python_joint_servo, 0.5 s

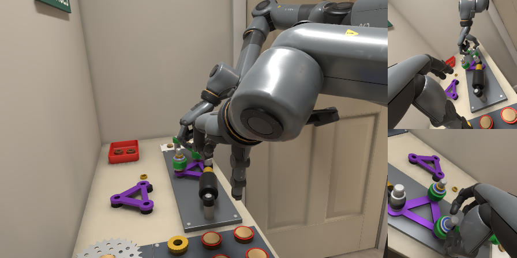R joints 79 87 -111 129 30 -37 89, 516 -216 76, -4 9 -100, 100 9 -3, 17, tips 15 22 109, 26 68 110, 6 44 66, -13 42 59. L joints 31 76 -29 118 117 -50 -43, 517 149 183, 8 -32 -94, -25 91 -33, 96, tips 17 13 122, 29 -106 123, 6 -108 124, -13 -40 67. Torso joints 662. Base. Camera 602 582 395, -10 -95 -31, -99 12 -5
right.servo_j([1.372, 1.523, -1.932, 2.254, 0.522, -0.646, 1.560])
right.gripper.move(0.017)
right.move_thumb(0.015, 0.022, 0.109)
right.move_index(0.026, 0.068, 0.110)
right.move_middle(0.006, 0.044, 0.066)
right.move_ring(-0.013, 0.042, 0.059)
left.servo_j([0.537, 1.318, -0.499, 2.058, 2.037, -0.866, -0.753])
left.gripper.move(0.096)
left.move_thumb(0.017, 0.013, 0.122)
left.move_index(0.029, -0.106, 0.123)
left.move_middle(0.006, -0.108, 0.124)
left.move_ring(-0.013, -0.040, 0.067)
torso.move(0.662)
base.move(0.000, 0.000, 0.000)

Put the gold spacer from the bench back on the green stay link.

right.servo_j([1.525, 1.424, -1.882, 2.094, 0.867, -0.636, 1.356])
right.gripper.move(0.016)
right.move_thumb(0.016, 0.024, 0.108)
right.move_index(0.026, 0.068, 0.109)
right.move_middle(0.006, 0.044, 0.074)
right.move_ring(-0.013, 0.041, 0.066)
left.servo_j([0.541, 1.311, -0.504, 2.047, 2.036, -0.870, -0.758])
left.move_index(0.029, -0.106, 0.124)
left.move_middle(0.006, -0.107, 0.124)
left.move_ring(-0.013, -0.040, 0.066)
